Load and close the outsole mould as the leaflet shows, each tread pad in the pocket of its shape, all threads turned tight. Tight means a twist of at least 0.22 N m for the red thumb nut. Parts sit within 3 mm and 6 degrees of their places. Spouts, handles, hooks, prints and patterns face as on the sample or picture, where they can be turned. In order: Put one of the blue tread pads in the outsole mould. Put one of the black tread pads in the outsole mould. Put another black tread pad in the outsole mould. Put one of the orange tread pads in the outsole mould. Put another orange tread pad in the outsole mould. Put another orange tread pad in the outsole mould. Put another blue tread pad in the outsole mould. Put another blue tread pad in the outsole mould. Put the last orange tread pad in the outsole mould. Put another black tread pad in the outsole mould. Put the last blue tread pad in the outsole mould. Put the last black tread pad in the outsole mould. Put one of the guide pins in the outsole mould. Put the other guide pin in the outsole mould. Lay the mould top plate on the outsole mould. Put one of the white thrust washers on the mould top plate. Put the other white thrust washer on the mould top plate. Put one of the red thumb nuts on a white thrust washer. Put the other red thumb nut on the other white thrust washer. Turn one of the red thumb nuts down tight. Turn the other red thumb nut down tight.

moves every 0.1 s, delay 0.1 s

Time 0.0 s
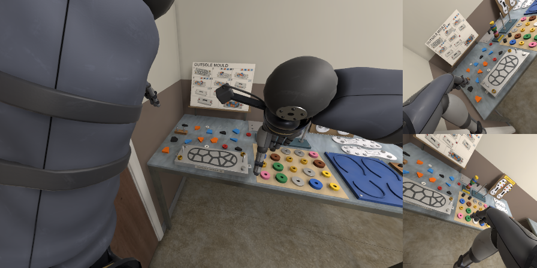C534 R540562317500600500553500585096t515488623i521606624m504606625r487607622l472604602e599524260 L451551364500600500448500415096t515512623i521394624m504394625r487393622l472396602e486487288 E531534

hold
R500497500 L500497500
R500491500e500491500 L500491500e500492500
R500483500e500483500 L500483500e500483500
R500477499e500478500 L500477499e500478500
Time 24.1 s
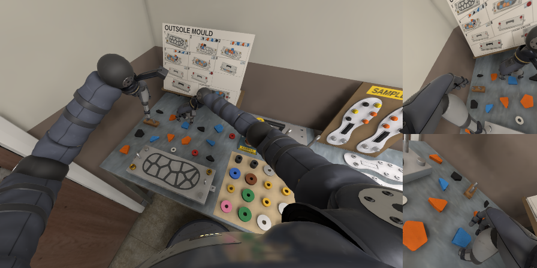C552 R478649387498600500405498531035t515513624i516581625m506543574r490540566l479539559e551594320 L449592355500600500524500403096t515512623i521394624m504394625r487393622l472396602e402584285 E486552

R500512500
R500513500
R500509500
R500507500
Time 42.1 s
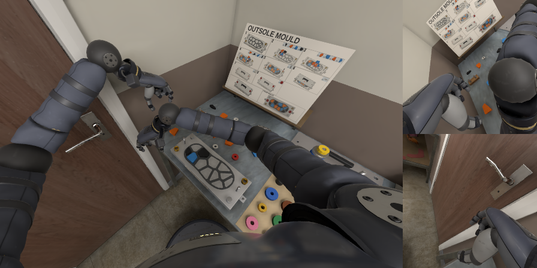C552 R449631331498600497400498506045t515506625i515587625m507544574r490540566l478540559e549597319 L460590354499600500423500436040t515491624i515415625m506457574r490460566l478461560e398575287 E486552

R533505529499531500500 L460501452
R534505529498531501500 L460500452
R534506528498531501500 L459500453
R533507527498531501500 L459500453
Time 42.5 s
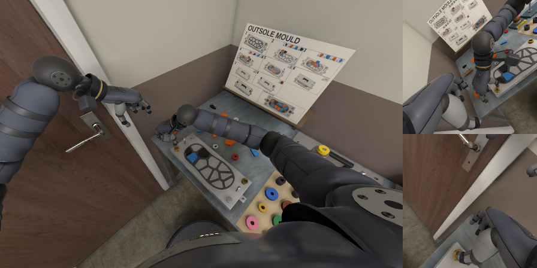C552 R464633343495600495414498551046t515505625i515588626m507544574r490540566l478540559e562601316 L443590334499600501423500436040t515491624i515415625m506457574r490460566l478461560e381578268 E486552

R532507528499532501500 L460500453e469490441
R533508529499532501500 L460500453
R533508528499531501500 L462501455
R534508527499531501500 L465503459
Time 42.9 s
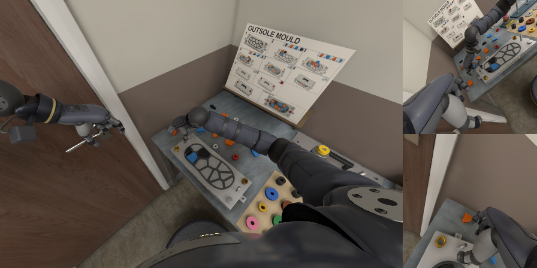C552 R478636356491600496446498584046t515505625i515588626m507544574r490540566l478540559e570605311 L426590314499600500423500436040t515491624i515415625m506457574r490460566l478461560e368574243 E486552

R533508528500531502500 L474506470
R533508528500532502500e503504495 L483509481500500500500
R533508528500532501500 L492507491
R533508529500531501500
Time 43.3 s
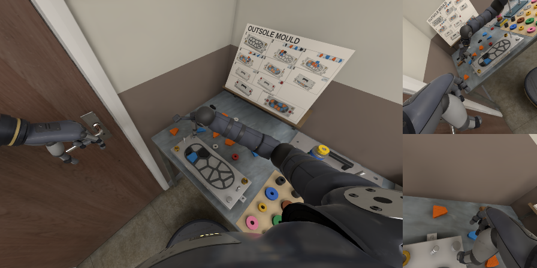C552 R492640368487599501491498600046t515505625i515588626m507544574r490540566l478540559e573608308 L416593303500600501423500436040t515491624i515415625m506457574r490460566l478461560e363565222 E486552

R532508528500531502500
R532507528500531502500
R532506527501531501500
R533505527501531501500
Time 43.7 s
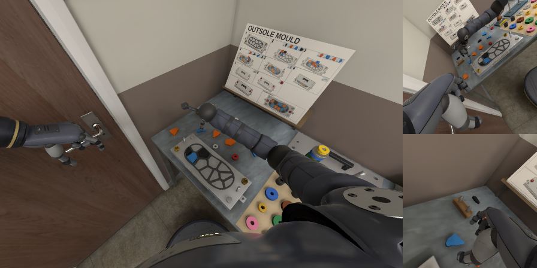C552 R507643380486599507536499593046t515505625i515588626m507544574r490540566l478540559e570609307 L416593302500600500423500436040t515491624i515415625m506457574r490460566l478461560e363564220 E486552

R532505527501531501500e486496508
R532504528502532501500e484493511
R532502528502532501500e481490512
R531501528502531501500
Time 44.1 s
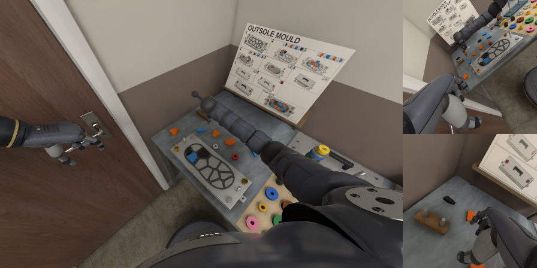C552 R521645392489598515575498566046t515505625i515588626m507544574r490540566l478540559e564608310 L416593302500600500423500436040t515491624i515415625m506457574r490460566l478461560e363564220 E486552

R530502527502529500500
R527504524502527500500
R520508517501520500500
R513511511501513500500
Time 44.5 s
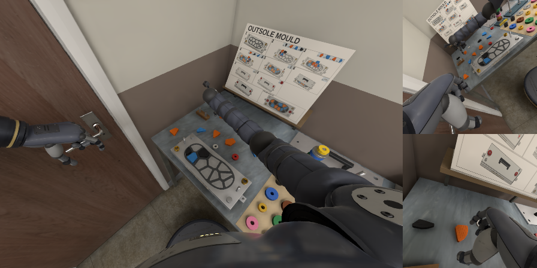C552 R533646403496598520595498530046t515505625i515588626m507544574r490540566l478540559e554601316 L416593302500600500423500436040t515491624i515415625m506457574r490460566l478461560e363564220 E486552

R507508505
hold
R500500500500500500500
hold
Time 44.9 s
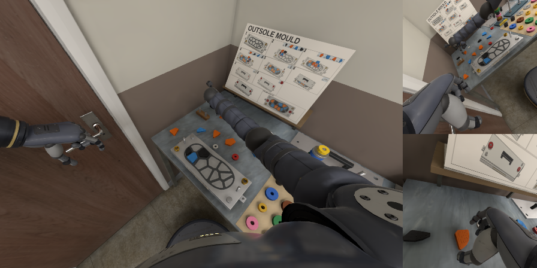C552 R536649405497598521597498522046t515505625i515588626m507544574r490540566l478540559e550598318 L416593302500600500423500436040t515491624i515415625m506457574r490460566l478461560e363564220 E486552

L499500500
hold
R500501500t500504500i500497500
R500507499t500505500i500496500
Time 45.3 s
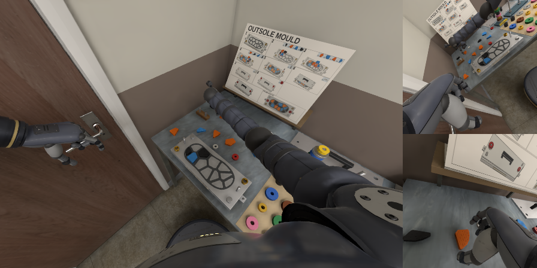C552 R536649405497598521597498522046t515505625i515588626m507544574r490540566l478540559e550598318 L416593302500600500423500436040t515491624i515415625m506457574r490460566l478461560e363564220 E486552

R500513499i500496500
R500513499t500504500i500496500
R500508500t500503500i500496500
Rt500503500i500496500
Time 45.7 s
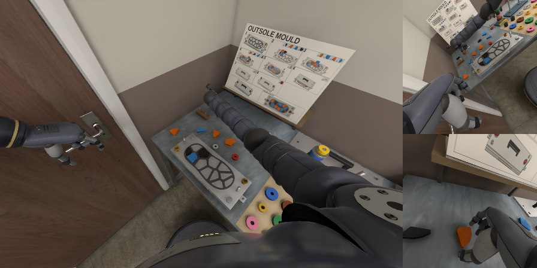C552 R536653405497598521597498522038t515511625i515583626m507544574r490540566l478540559e549599317 L416593302500600500423500436040t515491624i515415625m506457574r490460566l478461560e363564220 E486552

R500501500t500503500i500495500
Rt500503500i500495500
Rt500503500i500495500
Rt500501500i500498500
Rt501506499i501494499m500500499r500501498l501500499
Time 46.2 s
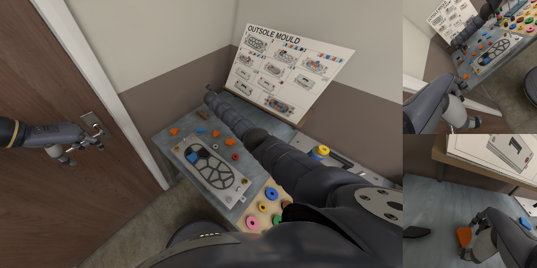C552 R536654405497598521597498522033t515513625i515579626m507544574r490540566l478540559e548599317 L416593302500600500423500436040t515491624i515415625m506457574r490460566l478461560e363564220 E486552

R501498500500499500500t501507499i501493499m500500497r500500497l501500497
R500486499500498500500t500508499i501492499
R498474497500495500500m500500497r500500497
R493471490500486500500m500500497r500500497l500500498
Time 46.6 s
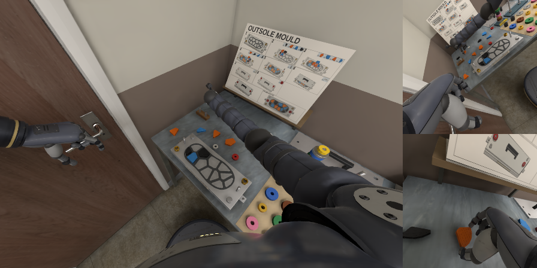C552 R535650405497598521597498525032t515514624i515578625m507544571r490540564l479540557e550599317 L416593302500600500423500436040t515491624i515415625m506457574r490460566l478461560e363564220 E486552

R490475482500476500500m500500497l500500498e538515488
R487482478500470500500m500500497r500500497l500500498e541514485
R486488478500469500500m500500497l500501498e538511485
R485494478500468500500
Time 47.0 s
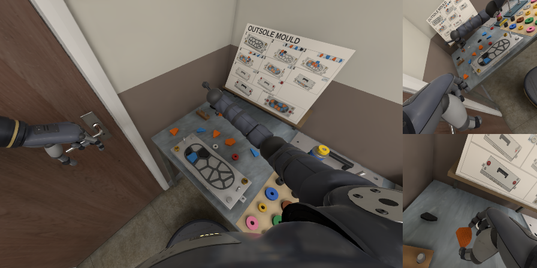C552 R530640398490598518582498557032t515514624i515578625m507544567r490540560l479540554e564604313 L416593302500600500423500436040t515491624i515415625m506457574r490460566l478461560e363564220 E486552

R485498478499468500500m500501498r500501498l500501498 L500500500
R485499478499469500500
R486500478500469500500
R486500478500468501500t501508499m500500499r500501499
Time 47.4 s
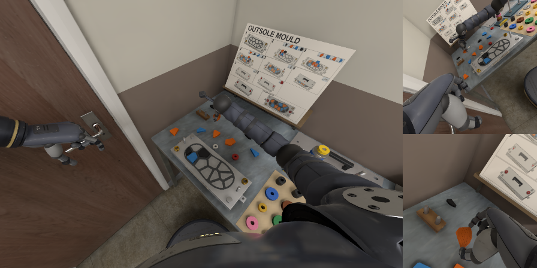C552 R524639388483598511548498588032t515514624i515578625m507545565r490541558l478541552e577607307 L416593302500600500423500436040t515491624i515415625m506457574r490460566l478461560e363564220 E486552

R485500479500468501500e527493492
R485500480500469501500
R485500479499469500500
R485500479499469500500
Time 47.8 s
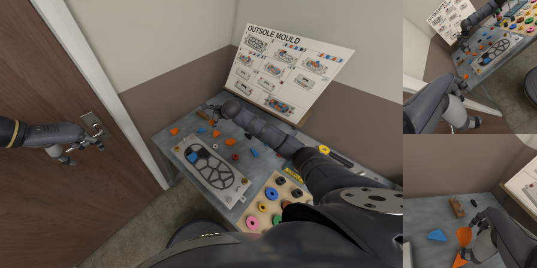C552 R517640378480598503502498600032t515514624i515578625m507544564r490541558l478541552e588605303 L416593302500600500423500436040t515491624i515415625m506457574r490460566l478461560e363564220 E486552

R485499479500469501500
R485500479500469501500
R484500479500469500500
R484500479500468500500
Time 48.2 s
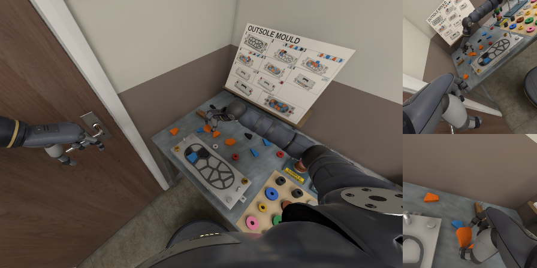C552 R511639370480598494462498593032t515514624i515578625m507544564r490541558l478541552e594602302 L416593302500600500423500436040t515491624i515415625m506457574r490460566l478461560e363564220 E486552

R484499479500468500500
R485500479499469500500
R484500479499469500500
R484500479500468500500
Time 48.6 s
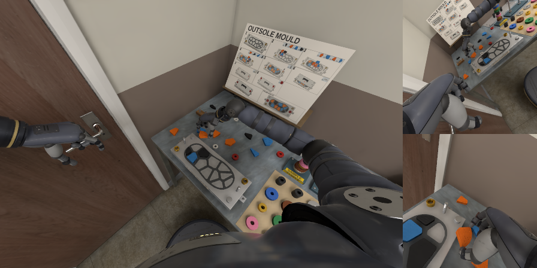C552 R504640359487598485421499561032t515514624i515578625m507544564r490541558l478541552e594598305 L416593302500600500423500436040t515491624i515415625m506457574r490460566l478461560e363564220 E486552

R483500478500468501500
R484501479500470501500
R486503481500473500500
R490506486500479500500
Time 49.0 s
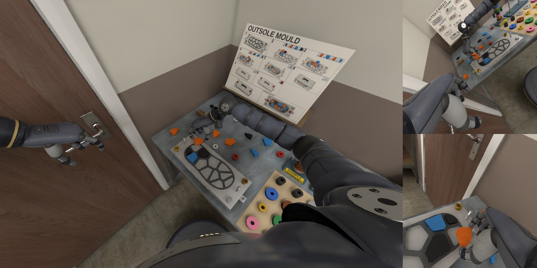C552 R497640350494598480402498520032t515514624i515578625m507544564r490541558l478541552e588598309 L416593302500600500423500436040t515491624i515415625m506457574r490460566l478461560e363564220 E486552

R493508490500486500500
R497506495
R500502499500498500500t502507500r499501500
hold
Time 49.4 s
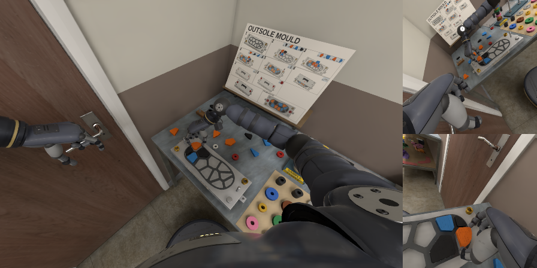C552 R495642346498598480400498503032t515514624i515578625m507544564r490541558l478541552e583599311 L416593302500600500423500436040t515491624i515415625m506457574r490460566l478461560e363564220 E486552

hold
R500505501499502500500
R500510501
R500510501
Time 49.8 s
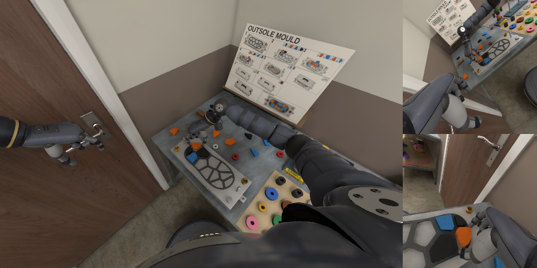C552 R495644346497598479400498504032t516514624i515578625m507544564r490542558l478541552e583599311 L416593302500600500423500436040t515491624i515415625m506457574r490460566l478461560e363564220 E486552

R500507500500501500500
R500504500
hold
Rt499507499
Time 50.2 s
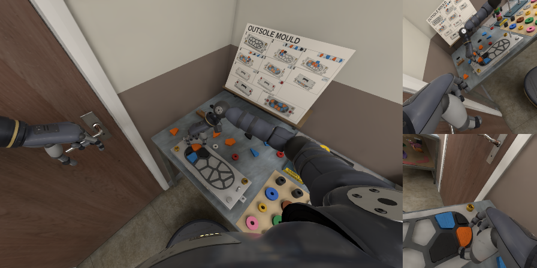C552 R495647347497598479400498505032t516514624i515578625m507544564r490542558l478541552e582601310 L416593302500600500423500436040t515491624i515415625m506457574r490460566l478461560e363564220 E486552

hold
Rt499506500i500494500
Rt500502500i500498500
R500499500500499500500t501499500i500501500
Rt501498500i500502500
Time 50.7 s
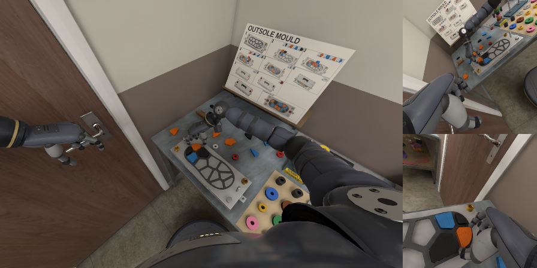C552 R495646347497598479400498505033t515514624i515578626m507544564r490542558l478541552e582600310 L416593302500600500423500436040t515491624i515415625m506457574r490460566l478461560e363564220 E486552

R500498500t501497500i500503500
R500493500t500496500i500504500
R501487500500502500500t499491500i500511500m500499504r500498503l500499503
R506487501499509501500m500499507r501497504
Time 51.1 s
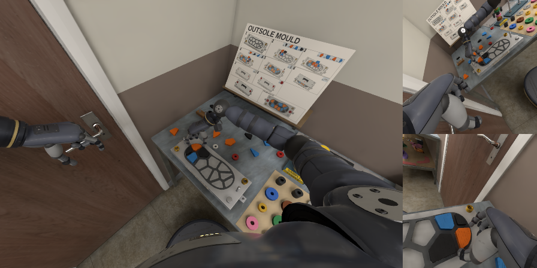C552 R494644347497598479400498504039t516510624i515582626m507544564r490542558l478541552e582600311 L416593302500600500423500436040t515491624i515415625m506457574r490460566l478461560e363564220 E486552

R511491502498518501500m500499507r500499506
R516495502497525501500m500500506l500500502e528496487
R518497503496529501500r500501503
R519499503496531502500r500500502l500500502
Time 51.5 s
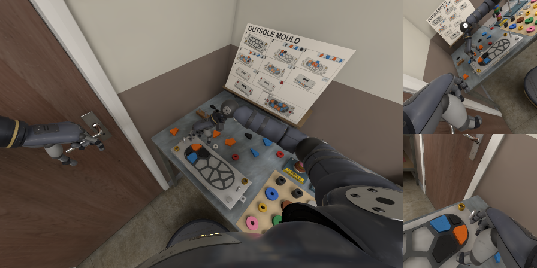C552 R499641348490597477406498533049t515503624i515591626m507543573r490540564l478540556e590599307 L416593302500600500423500436040t515491624i515415625m506457574r490460566l478461560e363564220 E486552

R519499504496532502500r500500502
R519499503497532502500l501500502
R519500503497532503500
R519500503497532504500m500500501
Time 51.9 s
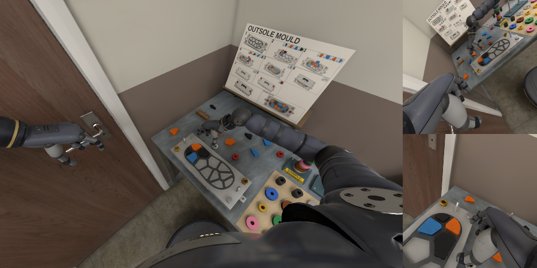C552 R506640349478596480427498568050t515503624i515591626m507543574r490540566l478540557e602598299 L416593302500600500423500436040t515491624i515415625m506457574r490460566l478461560e363564220 E486552

R519501503497532504500l500500501
R519501502498532503500
R518500502499532504500l500499501
R518500502499533504500
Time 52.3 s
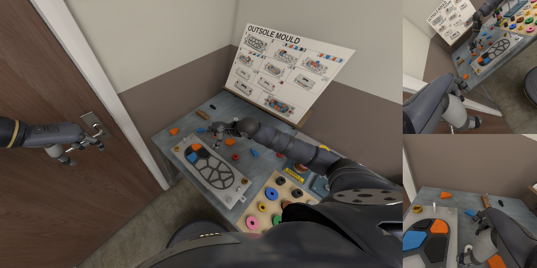C552 R515640351464593492472498596050t515503624i515591626m507543575r490540566l478540559e607601289 L416593302500600500423500436040t515491624i515415625m506457574r490460566l478461560e363564220 E486552

R519501502499533504500
R518501502500532504500
R518501502500532504500
R517501502501532504500
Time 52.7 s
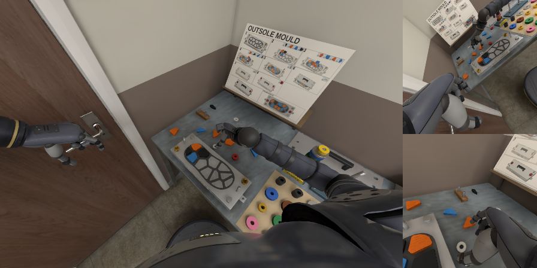C552 R523640352459590510519498598050t515503624i515591626m507543575r490540566l478539559e606608280 L416593302500600500423500436040t515491624i515415625m506457574r490460566l478461560e363564220 E486552

R517501502501532503500
R516503501502533503500e475522490
R516504502502533503500
R516506502502532503500
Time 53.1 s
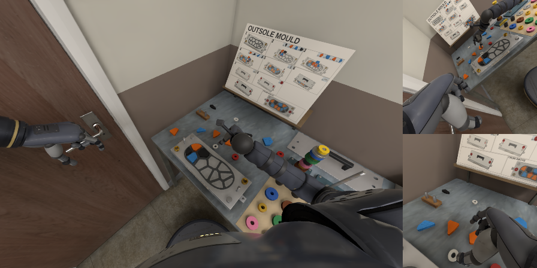C552 R530641354464587532563498578050t515503624i515591626m507543575r490540566l478539559e598618274 L416593302500600500423500436040t515491624i515415625m506457574r490460566l478461560e363564220 E486552

R515508502503531502500
R513510501503529502500
R511512501502525501500e474512498
R508515501501518500500e482507500
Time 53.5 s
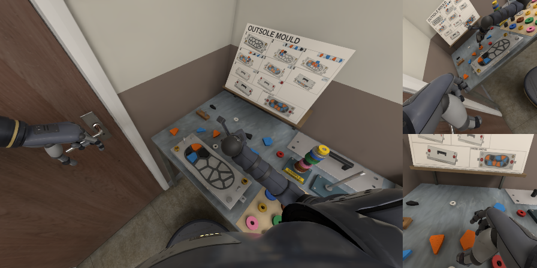C552 R537644355478584549590498543050t515503624i515591626m507543575r490540566l478539559e585626270 L416593302500600500423500436040t515491624i515415625m506457574r490460566l478461560e363564220 E486552

R505516502501511500500
R502511501501505500500
R500504500500502500500
hold
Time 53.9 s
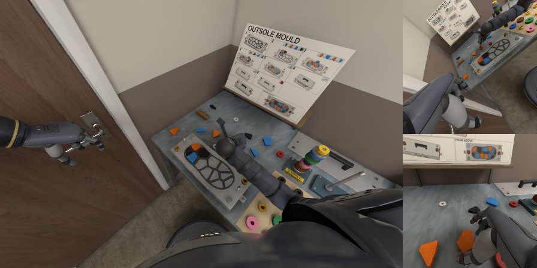C552 R540649356486584553595498530050t515503624i515591626m507543575r490540566l478539559e580628269 L416593302500600500423500436040t515491624i515415625m506457574r490460566l478461560e363564220 E486552

R500500500
R500501500t500504500i500497500
R500507500t500505500i500496500
R499513499i500496500
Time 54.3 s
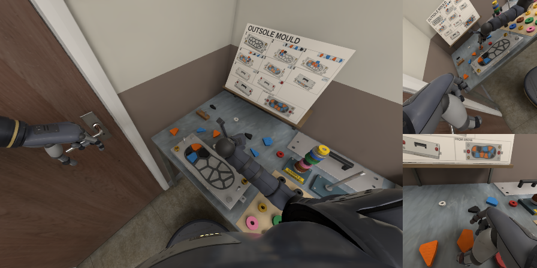C552 R540649356486584553596498529047t515504624i515589626m507543575r490540566l478539559e579628270 L416593302500600500423500436040t515491624i515415625m506457574r490460566l478461560e363564220 E486552

R500513499t500504500i500496500
R500508500t500504500i500496500
Rt500504500i500496500
R500501499t500504500i500496500
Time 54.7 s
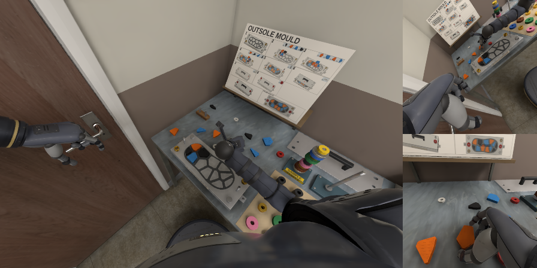C552 R539654356486584553596498529041t515509624i515585626m507543575r490540566l478539559e579629268 L416593302500600500423500436040t515491624i515415625m506457574r490460566l478461560e363564220 E486552

Rt500504500i500496500
Ri500495500
Rt500502500i500497500m500500499
Rt500506500i501493500m500500497r500500497l501500498
R500498500 L502500501t500499500i500501500
R499487500500498500500t500507499i501492499m500500497r500500497l501501497 L512501505500499499500
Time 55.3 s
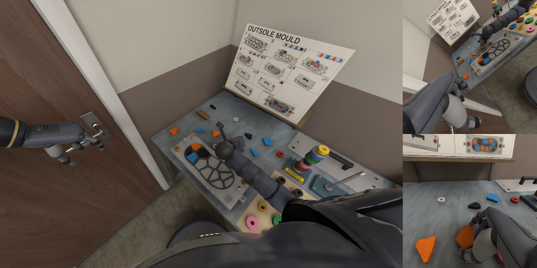C552 R539654355486584552596498529036t515512625i515582626m507543573r490540565l478539559e579629268 L416593302500600500423500436040t515491624i515415625m506457574r490460566l478461560e363564220 E486552

R498475499500494500500t500508499m500500497r500500497e510495506 L525504510500498499500
R496474496500484500500m500500497l500500498e524490503 L537511517500497500500
R493479493500475500500m500500497r500500497l500500498e535486498 L545518522500496500500
R491485491500470500500e541482495 L546526526501496500500
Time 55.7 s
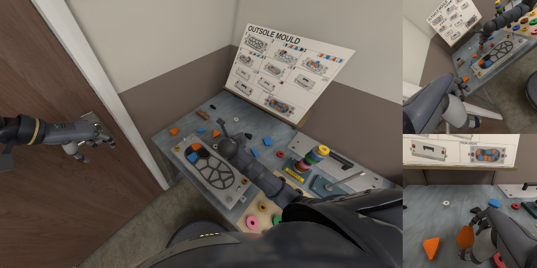C552 R538646355480584550592498540035t515512624i515580625m507544570r490540562l479540556e584627269 L425595306500600500425500434039t515491624i515416625m506457574r490460566l478461560e365571229 E486552

R490489491500468501500t501508500m500500497r500501497l500501498e543477496 L542532528501496500500
R489492491500467501500e544472498 L537537529501496500500
R489494491500467500500e542468502 L534540531500496500500
R489496492500468500500m500501498r500501499l500501499e538465505 L530542533500496500500
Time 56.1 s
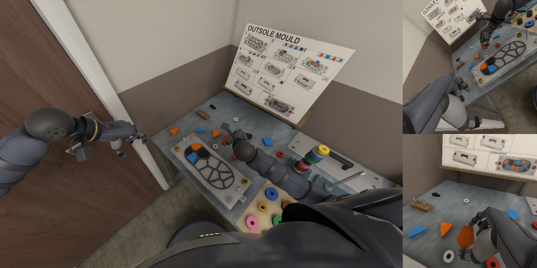C552 R533641350459584536564498577035t515512624i515581625m507544566r490541559l478541553e601617268 L443608318500600500429501430039t515491624i515416625m506457574r490460566l478461560e373585247 E486552

R489497493500468501500e534463509 L526543535501496500500
R488498492500468501500e529462512 L523544537501496500500
R487499492500467500500 L520543539501495500500
R488500493500467500500 L516540543501495500500
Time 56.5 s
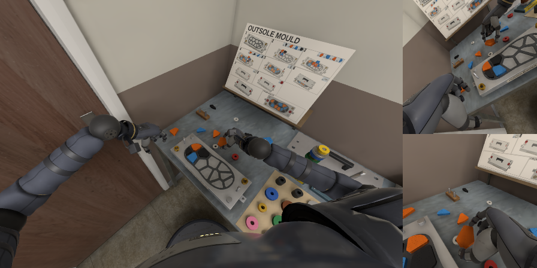C552 R527640346447584513521498598035t515512625i515581625m507545564r490542558l478541552e616602271 L456627333500600500433500426039t515491624i515416625m506457574r490460566l478461560e385596259 E486552

R488500493500468501500 L513537547501495500500
R488500493499468501500 L510530552501495500500
R488500494499468500500 L506522556501495500500
R488500495500468500500 L501514556501496499500
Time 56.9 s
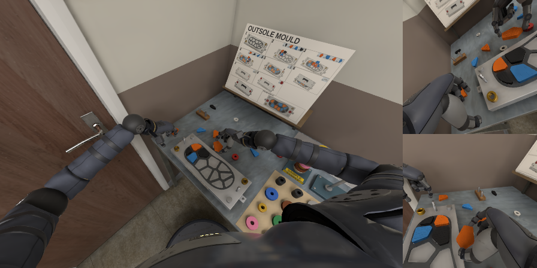C552 R522640341447584487473499596035t515512625i515581625m507545564r490542558l478541552e621589281 L462642353501600500438500421039t515491624i515416625m506457574r490460566l478461560e400602271 E486552

R486500494500468500500 L498509552502496500500
R485499493500468500500 L496509539502496500500
R484499491500467501500 L496511524
R484499490500467501500 L496508511
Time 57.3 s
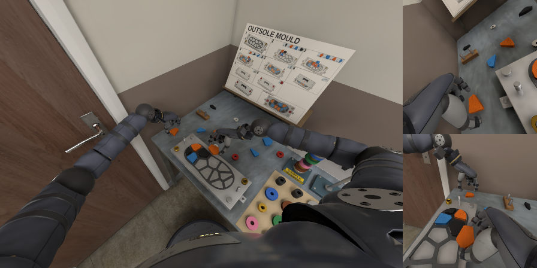C552 R517640337460584464433499574035t515513625i515581625m507545564r490542558l478541552e616586291 L463647373501600501443501418039t515491624i515416625m506457574r490460566l478461560e413599283 E486552

R484499490500467501500 L497503503
R484499491500467500500
R484499490501468500500
R485499490501468500500
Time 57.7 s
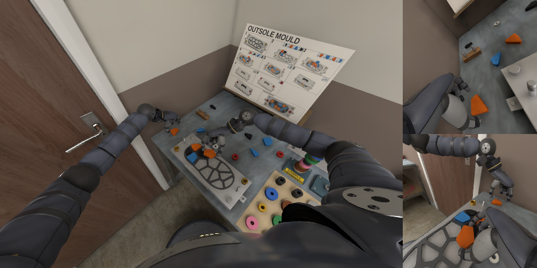C552 R511640333480584449406498534035t515513625i515581625m507545564r490542558l478541552e604593301 L463649376501600502443502418039t515491624i515416625m506457574r490460566l478461560e415599284 E486552

R485500490500468500500
R484501489500468499500
R484501489500468499500
R485502489500469500500
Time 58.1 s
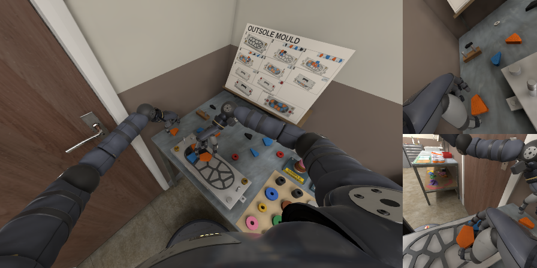C552 R505640328506584446401498487035t515513625i515581625m507545564r490542558l478541552e587596311 L462649376501600502444502418039t515491624i515416625m506457574r490460566l478461560e415599284 E486552

R487503490500472500500
R491505492500479500500
R494507495500486500500
R497506497
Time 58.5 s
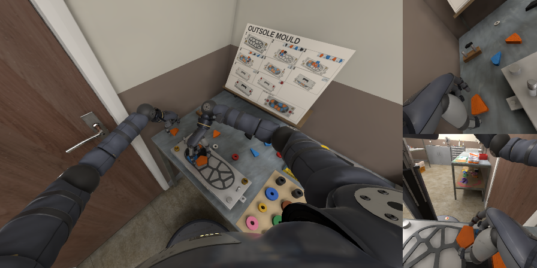C552 R500641324526584452414498449035t515513625i515581625m507545564r490542558l478541552e571596317 L463649376501600502443502418039t515491624i515416625m506457574r490460566l478461560e416599284 E486552

hold
hold
R500499500500500500500
R500500500 L500501500t500496500i500504500
R500505500500498500500 L500507500i500505500
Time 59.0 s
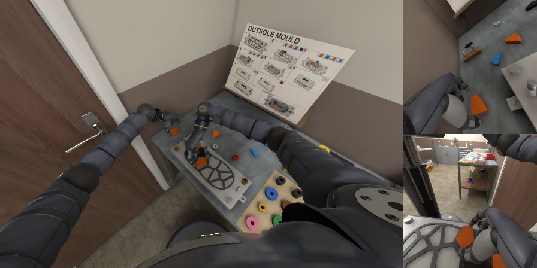C552 R500643324529584454417498444035t515513625i515581625m507545564r490542558l478541552e568597318 L462649376501600502443502418039t515491624i515416625m506457574r490460566l478461560e415599284 E486552

R501510500500497500500 L500513500t500496500i500505500
R501510500 L500512500t500496500i500505500
R500507500 L500508500i500505500
R499503500501500500500 Lt500496500i500505500
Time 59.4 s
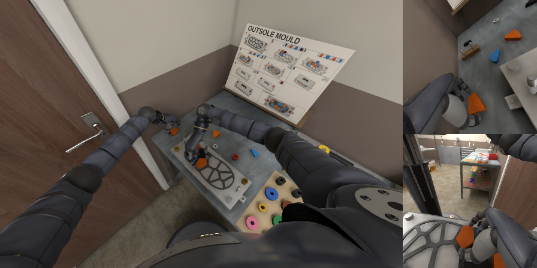C552 R500646324531584455419498441035t515513625i515581625m507545564r490542558l478541552e566597317 L462653377501600502444502418032t515486624i515422625m506457574r490460566l478461560e417600284 E486552

L500501499t500496500i500505500
R500501499 Lt500496500i500505500
Lt500499500i500502500
Lt501495499i501506499m500500499r500500499l501500498
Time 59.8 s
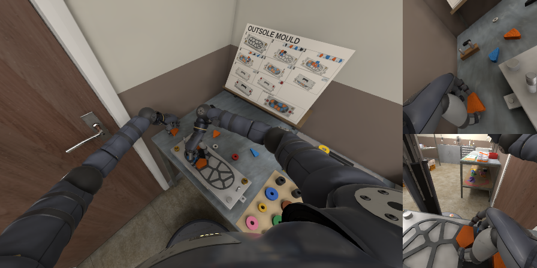C552 R500647324531584456419499441036t517512625i515580625m507545564r490542558l478541552e566597318 L463654376501600502443502418027t515483625i515426626m506457574r490460566l478461560e417600284 E486552

Lt500493499i501508499m500500497r500500497
Rt500506500i500495500 Lt500492499i501509499l501500497
Rt500502500i500498500 Lm500500497r500500497
Rt500499500i500501500 Lt501492499m500500497r500500497l500500497
R500500500499499500500t500498500i500502500 Lm500500497
